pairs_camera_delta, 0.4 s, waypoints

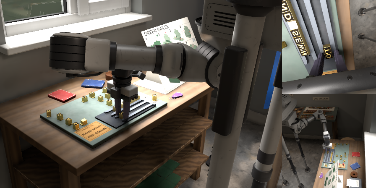R -70 72 1157, -3 90 44, 76 30 -57, 28. Base. Camera 618, 3 -90 -44

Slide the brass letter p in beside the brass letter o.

position x=+4 y=-12 z=+1 rotation rx=+0.0 ry=+1.6 rz=+0.8 grip=-1 | base forward=-1 left=+0 turn_left=+0.0
